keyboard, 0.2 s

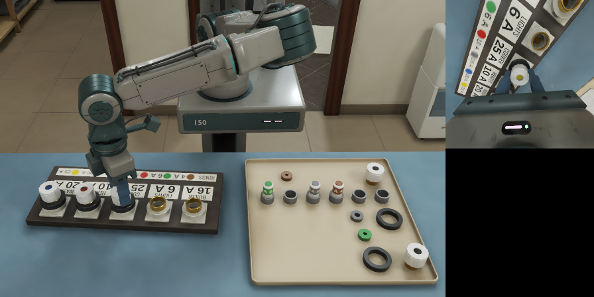R -215 635 630, -1 100 0, 55 0 -83, 37. Base. Camera 710, -1 64 77, 100 1 0

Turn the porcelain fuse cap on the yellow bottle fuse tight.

> z11
